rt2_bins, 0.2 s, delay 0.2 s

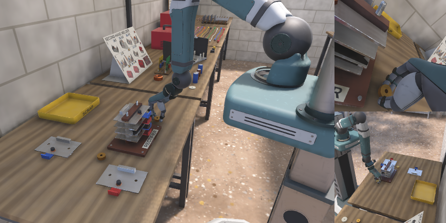R 498 -23 27, 0 0 -100, 100 -9 0, 21, tips 16 23 124, 24 60 125, 6 58 125. Base. Camera -27 687 552, 48 -73 -49, -83 -56 2

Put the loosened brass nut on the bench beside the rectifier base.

0 128 128 127 128 128 128 239 128 128 128 128 128 128 128 128 128 128 128 128
